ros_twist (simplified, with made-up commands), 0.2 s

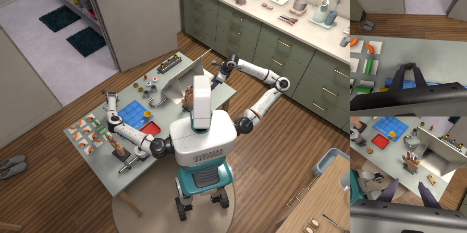R 415 -193 309, 23 33 -91, 82 -57 0, 70. L 649 529 26, 31 26 -91, 65 -76 0, 28. Base. Camera -557 227 1526, 55 -9 -83, -26 -96 -7

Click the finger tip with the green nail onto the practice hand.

right_twist: {linear: {x: 0.000, y: 0.000, z: 0.000}, angular: {x: 0.00, y: 0.00, z: 0.00}}
right_gripper: {position: 0.070}
left_twist: {linear: {x: 0.000, y: 0.000, z: 0.000}, angular: {x: 0.00, y: 0.00, z: 0.00}}
left_gripper: {position: 0.000}
cmd_vel: {linear: {x: 0.000, y: 0.000}, angular: {z: 0.00}}
